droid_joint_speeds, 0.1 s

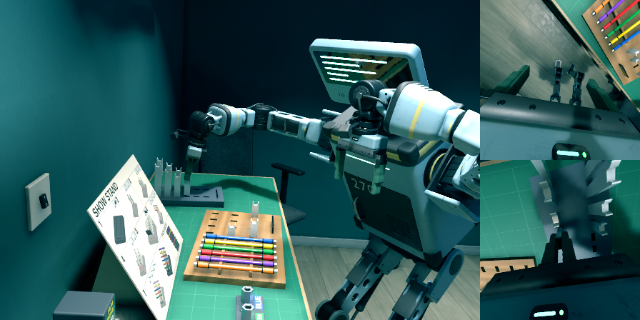R joints 135 77 -103 95 -96 82 -135, 517 -524 104, 19 -10 -98, -44 -90 0, 9. L joints 153 42 -88 115 122 -101 76, 398 169 290, 0 0 -100, 0 -100 0, 110. Torso joints 353. Base. Camera 1175 856 601, -52 -81 -27, -85 52 6

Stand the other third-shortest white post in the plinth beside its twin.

[-0.06, -0.01, -0.02, -0.02, -0.02, -0.08, 0.00, 1.00, 0.00, 0.01, 0.00, 0.01, 0.00, 0.00, 0.00, 0.00, 0.000, 0.000, 0.000, 0.00]
